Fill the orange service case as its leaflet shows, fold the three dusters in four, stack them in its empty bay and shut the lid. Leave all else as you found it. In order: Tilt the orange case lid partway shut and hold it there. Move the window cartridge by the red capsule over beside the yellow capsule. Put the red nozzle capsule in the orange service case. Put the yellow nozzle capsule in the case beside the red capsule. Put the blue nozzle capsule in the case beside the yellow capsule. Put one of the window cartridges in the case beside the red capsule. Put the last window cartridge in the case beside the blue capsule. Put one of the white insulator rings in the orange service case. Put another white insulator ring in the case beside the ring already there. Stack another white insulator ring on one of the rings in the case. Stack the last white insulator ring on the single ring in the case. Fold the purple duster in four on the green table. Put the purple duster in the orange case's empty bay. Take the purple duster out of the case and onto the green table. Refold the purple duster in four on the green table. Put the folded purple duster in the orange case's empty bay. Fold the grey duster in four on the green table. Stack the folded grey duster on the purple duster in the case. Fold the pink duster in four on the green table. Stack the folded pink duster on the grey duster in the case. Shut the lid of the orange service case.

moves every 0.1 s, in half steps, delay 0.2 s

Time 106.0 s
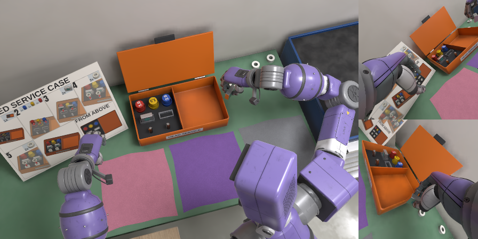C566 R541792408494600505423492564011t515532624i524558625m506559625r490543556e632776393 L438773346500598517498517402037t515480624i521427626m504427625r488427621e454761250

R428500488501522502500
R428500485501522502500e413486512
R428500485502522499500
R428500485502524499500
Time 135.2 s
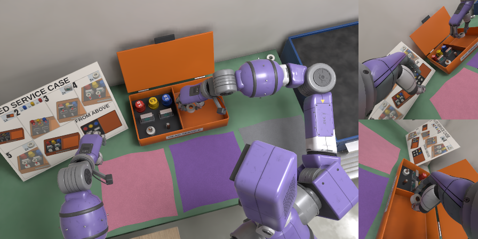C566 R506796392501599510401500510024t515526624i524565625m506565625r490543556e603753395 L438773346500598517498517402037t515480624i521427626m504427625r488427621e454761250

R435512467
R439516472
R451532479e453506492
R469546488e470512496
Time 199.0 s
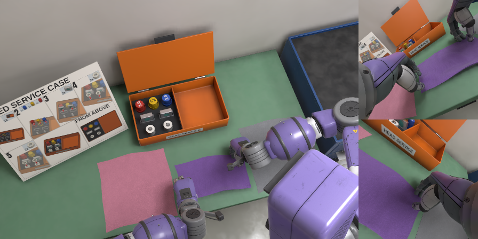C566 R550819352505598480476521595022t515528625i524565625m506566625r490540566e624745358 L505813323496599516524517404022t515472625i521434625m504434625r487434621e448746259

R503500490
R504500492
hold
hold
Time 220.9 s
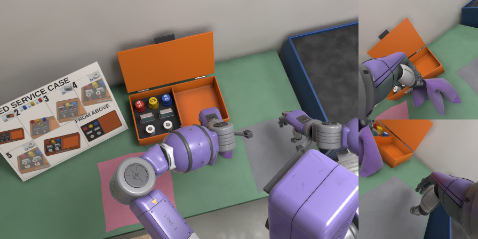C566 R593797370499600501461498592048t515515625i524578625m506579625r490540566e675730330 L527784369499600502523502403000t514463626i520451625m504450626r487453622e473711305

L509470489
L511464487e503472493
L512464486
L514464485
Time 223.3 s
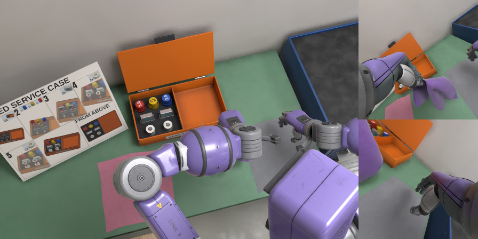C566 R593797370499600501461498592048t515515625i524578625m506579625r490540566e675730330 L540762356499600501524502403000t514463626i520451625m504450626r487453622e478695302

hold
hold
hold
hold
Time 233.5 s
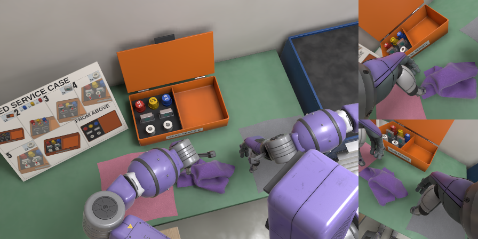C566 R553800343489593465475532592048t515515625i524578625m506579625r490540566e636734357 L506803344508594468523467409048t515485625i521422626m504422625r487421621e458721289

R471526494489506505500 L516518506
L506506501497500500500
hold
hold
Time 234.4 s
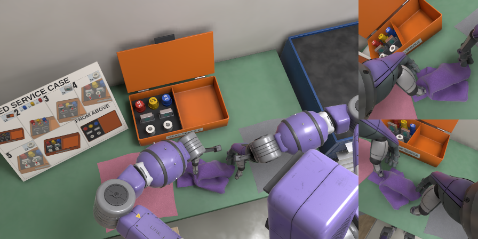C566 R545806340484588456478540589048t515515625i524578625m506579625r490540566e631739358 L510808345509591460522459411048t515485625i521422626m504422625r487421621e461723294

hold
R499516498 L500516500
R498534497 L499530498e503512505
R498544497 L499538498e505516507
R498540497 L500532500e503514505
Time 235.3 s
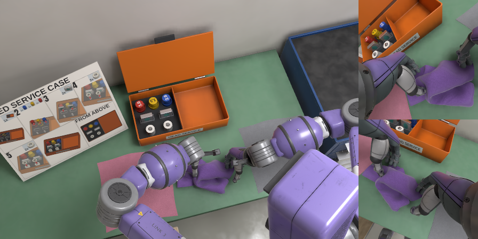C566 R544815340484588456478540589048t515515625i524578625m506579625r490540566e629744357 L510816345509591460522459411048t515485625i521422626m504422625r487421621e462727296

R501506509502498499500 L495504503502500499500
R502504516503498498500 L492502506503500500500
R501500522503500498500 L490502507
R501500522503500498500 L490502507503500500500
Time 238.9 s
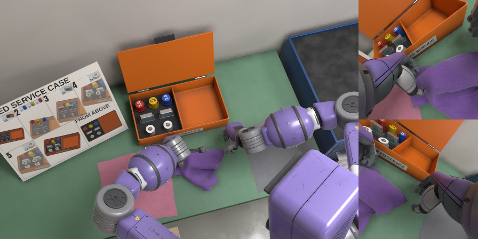C566 R542812363497599489482511598034t515523624i524572625m506573625r490540566e620739360 L498818355506596474524473407048t515485625i521422626m504422625r487421621e459728292

R465502471515512497500t500507499i500496499m500497499r500500498
R465506471515512497500t500500501i500499500m500498500r500499500
R466510473513512498500t500503500i500499500r500499500e433516491
R477526482509508499500t500496501i500501501m500500501r500500501
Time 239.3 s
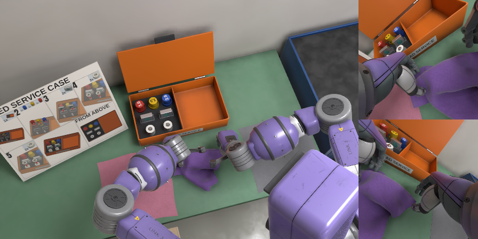C566 R535813358499600498490502599028t515527624i524569625m506570624r490540565e607743359 L498818355506596474524473407048t515485625i521422626m504422625r487421621e459728292

R491534494 Li501497500
R499530498502500499500
R500518500t500499500
R500512500 Li500497500
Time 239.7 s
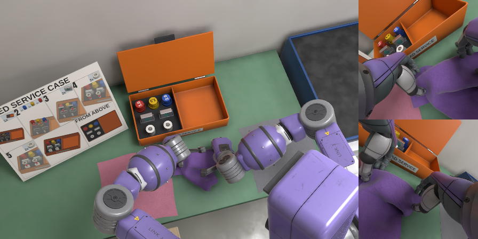C566 R532818356500600502493498600031t515524625i524570626m506570625r490540566e600747357 L497818355506596474524473407048t515485625i521422626m504422625r487421621e459729292

R500508500
hold
R501506502 Li500498500
hold
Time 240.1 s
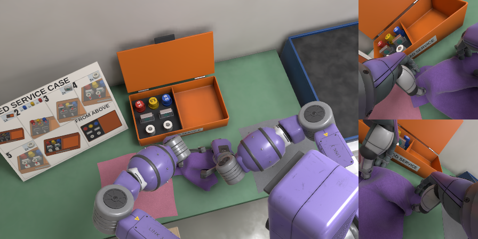C566 R532820356499600502493498600032t515523624i524570626m506570625r490540566e600748357 L498818355506596474524473407048t515485625i521421625m504422625r487421621e459729292

hold
Rt501503500i500496500m500497500
Rt500505500i500494500m500495500
Ri500494500m500495500
Rt500505500i500493500m500495500
Rt500505500i500493500m500495500
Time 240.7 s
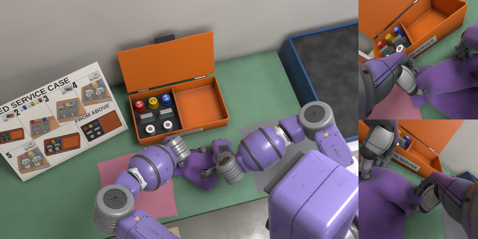C566 R532820356499600502493498600023t514527624i524564626m506565625r490540566e600748357 L498818355506596474524473407048t515485625i521421625m504422625r487421621e459729292

Ri500493500m500495500
Rt501504500i500493499m500495500 Li500499500
Rt501505500i500493499m500495500
Ri500494500m500495500
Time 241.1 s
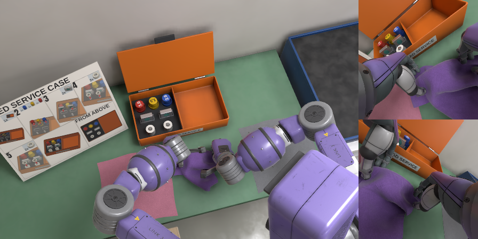C566 R532820356499600502493498600011t515531624i524555626m506559625r490540566e600748357 L498818355506596474524473407048t515485625i521421625m504422625r487421621e459729292

Rt500505500i500495500m500495500
Rt500505500i500494499m500494500
Rt500505500m500494500
Rt500505500m500494500
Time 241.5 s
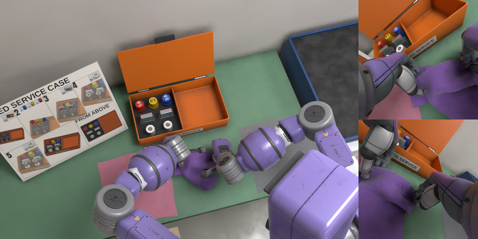C566 R532820356499600502493498600000t515536624i524550626m506554626r490540566e600748357 L498818355506596474524473407048t515485625i521421625m504422625r487421621e459729292

Rt500506500m500495500 Li501499501
Rt501504499i499497499m500498499
Rt501510497i498495498m500495497r500500499
Rt501514495i497493497m499493496r500500497
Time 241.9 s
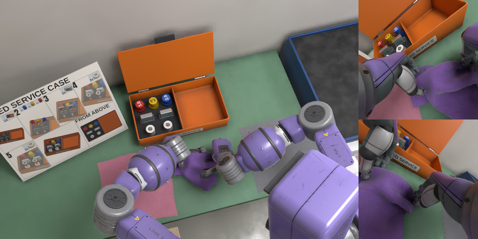C566 R532820356499600503493497600000t515537625i525549625m506550626r490540566e600748357 L497818355506596474524473407048t515485625i521422626m504422625r487421621e459729292

hold
Rr500500497 Li500498500
Rr500500497
hold
Rr500500497
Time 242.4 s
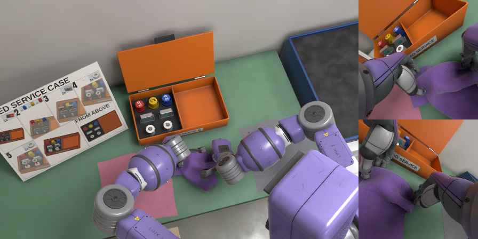C566 R532820356499600503493497600000t515538625i524548625m506549626r490540562e600748357 L497818355506596474524473407048t515485625i521422626m504422625r487421621e459729292

Rr500501497
Li499499500
Rr500501498
Rr500501498
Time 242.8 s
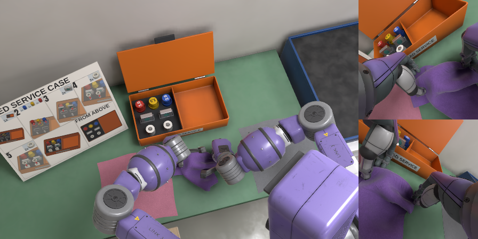C566 R532820356499600503493497600000t515538625i524548625m506549626r490541558e600748357 L498818355506596474524473407048t515485625i521422625m504422625r487421621e459729292

hold
Rr500501499 Li500498500
Rr500501499
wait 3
Li501498501
hold
hold
R504494502499498498500t502517494i497492497m499492496
R506484505499494498500 Li500498500
R506476505500492500500t502517494
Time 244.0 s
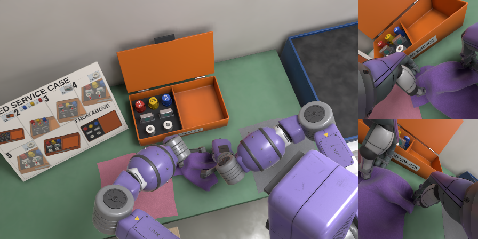C566 R532819356500600502492498600000t515538625i524548625m506549626r490543556e600747357 L497818355506596474524473407048t515485625i521422626m504422625r487421621e459729292

R506476505500492500500i497492497m500492496e513476508
R506478505500492500500e515476507
R507478510500490500500t502517494e519478506
R511480512500488500500e526480506
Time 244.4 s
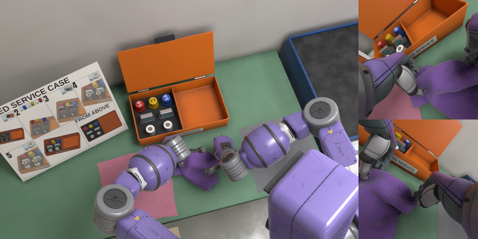C566 R534814357500600502487498599000t515539625i524548625m506548626r490543556e603743359 L497818355506596474524473407048t515485625i521422626m504422625r487421621e459729292

R515486514500486500500e531482505 Li500498500
R516490516498484501500
R515492518497482500500
R517494520499482498500
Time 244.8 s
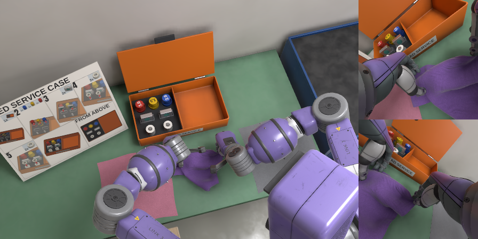C566 R537811360499600502475498597000t515539625i524548625m506548626r490543556e610739360 L497818355507596474524473407048t515485625i521422625m504422625r487421621e459729292

R518494519500482500500
R517494517500482500500
R514494517500482500500 Li500497500
R510498510
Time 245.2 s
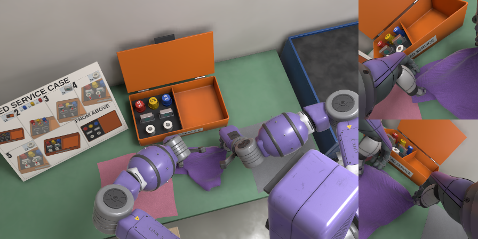C566 R540809364500600502462498593000t515539625i524548625m506548626r490543556e618736360 L498818355506596474524473407048t515485625i521422625m504422625r487421621e459729292

R505500504
hold
hold
hold
R498502501 L502484496506510501500t500495500i500504500m500505500r500505500
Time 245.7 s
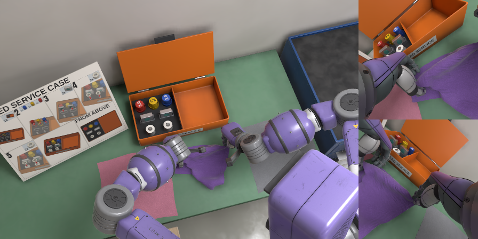C566 R541809365499600502460498591000t515539625i524548625m506549626r490543556e621735360 L498818355507596474524473407048t515485625i521422625m504422625r487421621e459729292

L503466493511520502500
R497502500 L502464496513528501500t500495500i500505500m500505500r500505500
R499504498 L502476499509534499500t500499500i500501500m500501500r500504500
L501488502508536497500t500494499i500503500m500502500r500505500
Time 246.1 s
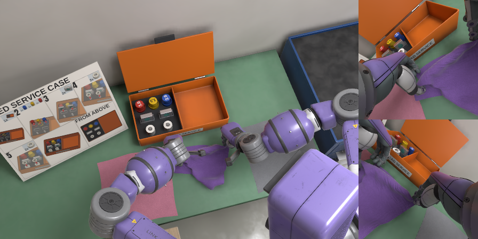C566 R541809365499600502460498591000t515539625i524548625m506549626r490543556e620735360 L498812354502598480509480402039t515480625i521426625m504427625r488426621e457726288

R498504501 L502494503508534497500t500499500i500502500m500501500r500501500
L502496503506534498500t500496500m500502500r500503500e497490492
R497502500 L502496506505534497500t500501500m500499500r500498500
L502496506505534497500t500501500m500499500
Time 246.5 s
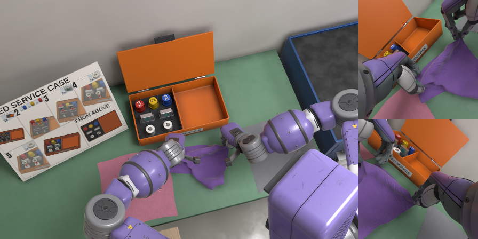C566 R541810365499600502460498591000t515539625i524548625m506549626r490543556e620736360 L498811355499599484486484402034t515478624i521428625m504428625r487429621e455725285

R500504500 L501500504505536497500
R498504501 L501498504508536497500
L501498504508534497500
R497502500 L501500504508534497500
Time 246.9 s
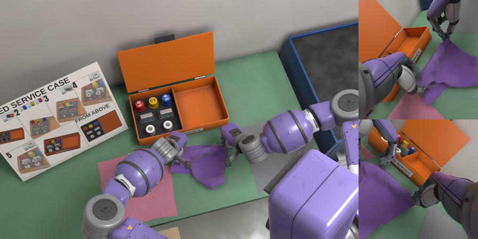C566 R540811365500600502460498592000t514539625i524548625m506549626r490543556e620736360 L498810357498599490459490410036t515478624i521428625m504427625r487427622e455724284

R499502498 L502498506508536497500
L501500504505536497500
R497502500 L501498504505536497500e499522498
R498502501 L501500504506536498500
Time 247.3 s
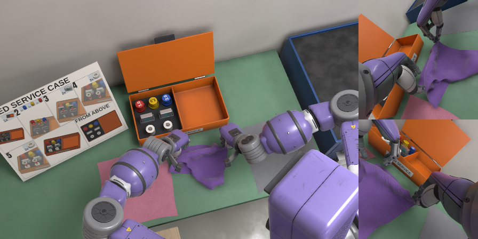C566 R540811365499600502460498591000t514539625i524548625m506549626r490543556e619736360 L499810358498600494439494421036t515478624i521428625m504427625r487427622e454727283

R498504501 L502500506506536498500
L502504506505536497500
R499502498 L502504506505536497500
R497502500 L500508507503536498500
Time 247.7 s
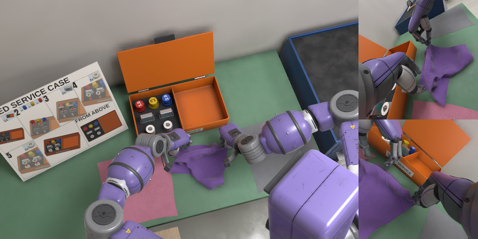C566 R540811365500600502460498591000t514539625i524548625m506549626r490543556e619737360 L499810359499600498421499439036t515478624i521428625m504427625r487427622e454733284

L501512509503536498500
R498504501 L504516509502536499500
L504520509502534499500e522520531
R499504498e497496502 L505530507502528499500
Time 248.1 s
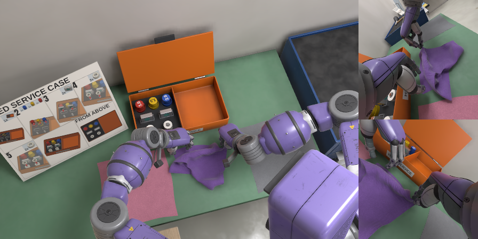C566 R539812365499600502460498591000t514539625i524548625m506549626r490543556e619737360 L499812361501600500408501462036t515478624i521428625m504427625r487427622e457739288

L502538503500518500500
R497500500 L501530502
R497502500 L500520500500502500500
R497502500 L500510500
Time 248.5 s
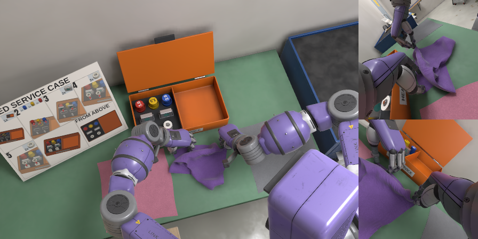C566 R539812365500600502460498592000t514539625i524548625m506549626r490543556e618737360 L500819362502600500403502476036t515478624i521428625m504427625r487427622e462744292

R498502501 L500508500
R498502501
hold
hold
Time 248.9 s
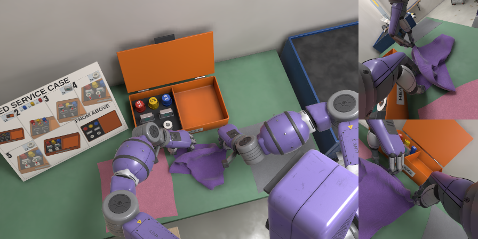C566 R539813365500600502460498592000t514539625i524548625m506549626r490543556e617737360 L500820362502600501403502476036t515478624i521428625m504427625r487427622e462745293

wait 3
Lt500495500i500504500m500505500r500505500
hold
Li500504500m500505500r500505500
Lt500496500i500504500m500505500r500505500
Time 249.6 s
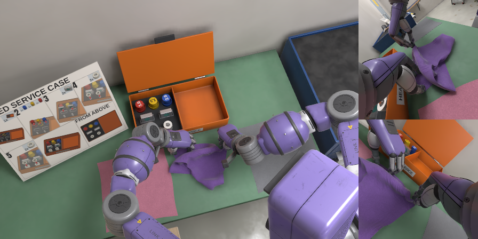C566 R539813365499600502460498591000t514539625i524548625m506549626r490543556e617737360 L500820362502600501403502476030t515476624i521430625m504431625r487431622e462745293

Lt500496500i500504500m500505500r500505500
Lt500496500i500504500m500505500r500505500
Lt500495500i500504500m500505500r500505500
Lt500495500i500504500m500505500r500505500
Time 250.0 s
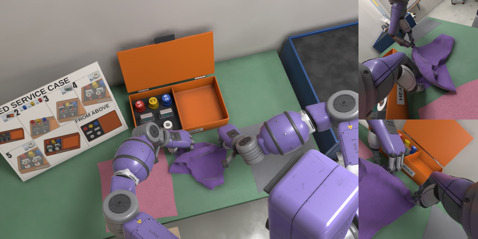C566 R539813365499600502460498591000t514539625i524548625m506549626r490543556e617737360 L500820362502600501403502476022t515473624i521435625m504437625r488437622e462745293

Lt500495500i500505500m500505500r500505500
Lt500495500i500505500m500505500r500505500
Lt500494500i500505500m500505500r500505500
Lt500494500i500505500m500506500r500505500
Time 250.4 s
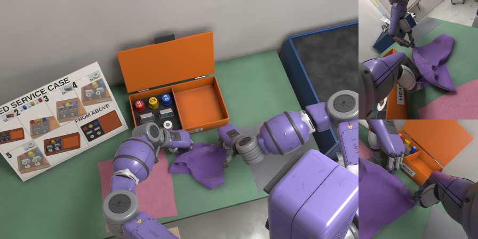C566 R539813365499600502460498591000t514539625i524548625m506549626r490543556e617737360 L500820362502600501403502476010t515468625i521441625m504444626r487444622e462745293

Lt500494500i500505500m500506500r500505500
Lt500493500i500505500m500506500r500505500
Lt500493500i500505500m500506500r500505500
L499506498t500491499i500506499m500504499r500504500
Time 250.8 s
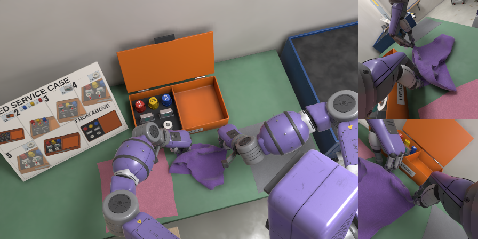C566 R539813365499600502460498591000t514539625i524548625m506549626r490543556e617737360 L500820362502600501403502476000t515463625i521446626m504449626r487449622e462745293

Lt500490499i500506499
Lt501490497i500504499m500504498
Lt501486495i499507497m501505497
Lt501482494i499510496m501506497
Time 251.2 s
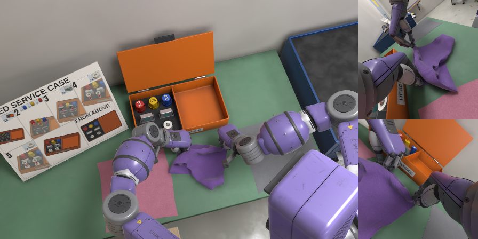C566 R539813365499600502460498591000t514539625i524548625m506549626r490543556e617737360 L500819362502600501403502476000t515462627i521448626m504450627r487453622e462745293

hold
hold
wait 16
R505484507500492500500 L500488497t502479493i498512496m500507497
R508468511500488500500 L498468494t502478493
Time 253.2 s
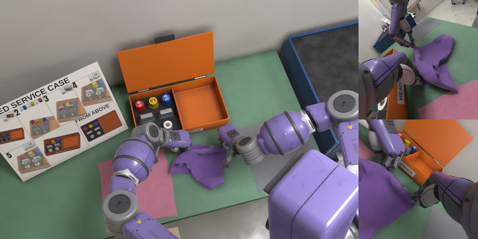C566 R539813365499600502460498591000t514539625i524548625m506549626r490543556e617737360 L500819362502600501403502476000t515461626i522448626m504451626r487453622e462745292

R506458513501488502500 L497452495
R506460508500492500500 L497452495
R505460507500496500500e514468500 L498454497e491470494
R503460505 L497454500
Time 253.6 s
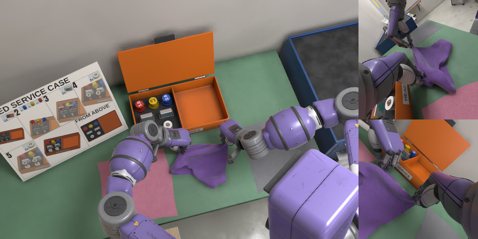C566 R540805367499600502453498588000t514539625i524548625m506549626r490543556e622732360 L499811361502600501403502476000t515460626i521448626m503451627r487453622e459741290

R502460503500498500500 L497454500
R502460503 L499454498
R502456503 L499452498
R503458500499500498500 L499454498
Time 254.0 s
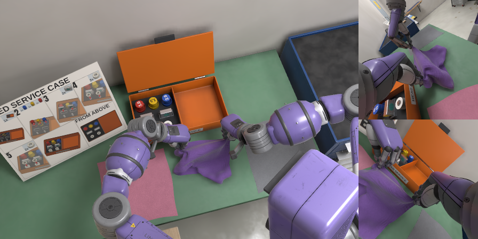C566 R541797368499600502451497587000t514539625i524548625m506549626r490543556e625726360 L499801361502600501403502476000t515460626i521448626m503451627r487453622e458735289

R502458503e506470498 L499454498
R502460503e506470498 L499454498e495472496
R502458503e508472497 L499452498
R501458502e507476495 L499454498
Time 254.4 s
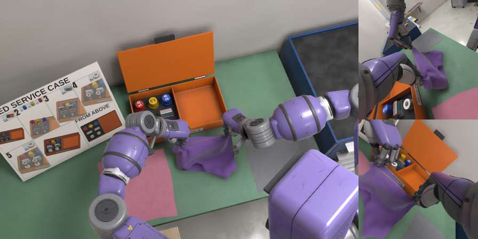C566 R541788369499600502451498587000t514539625i524548625m506549626r490543556e626721359 L499791360502600501403502476000t515460626i521448626m503451627r487453622e456730288

R501458502e507476495 L499454498
R501458502e507476495 L500454500
R501460502e507478495 L499456498
R501456502e508474494 L499452498
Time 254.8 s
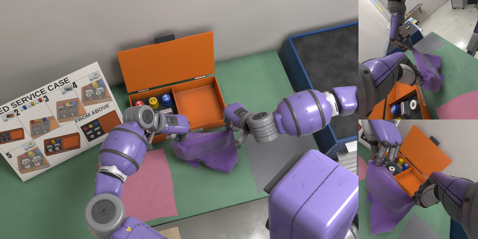C566 R541779369499600502452498587000t514539625i524548625m506549626r490543556e627716358 L499782360502600501403502476000t515460626i521448626m503451627r487453622e456725287

R500458500 L499452498
R500462500 L500456500
R500456500 L498452501
R501456502 L500454500
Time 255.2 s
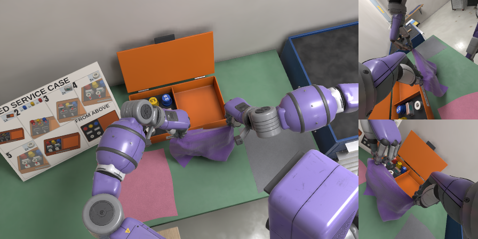C566 R541770369499600502451498587000t514539625i524548625m506549626r490543556e628711357 L499772360502600501403502476000t515460626i521448626m503451627r487453622e456721286

R501460502 L500454500
R500458500 L500452500
R500458500 L498452501
R500460500 L498456501e504474499
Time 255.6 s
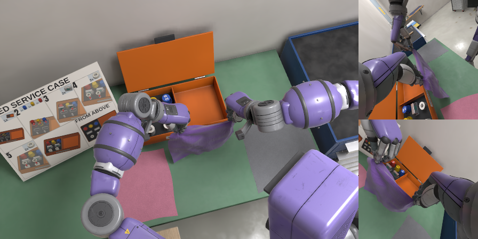C566 R541760369499600502451498587000t514539625i524548625m506549626r490543556e629707356 L499760360502600501403502476000t515460626i521448626m503451627r487453622e456717286

R500476500 L500474500
hold
hold
hold
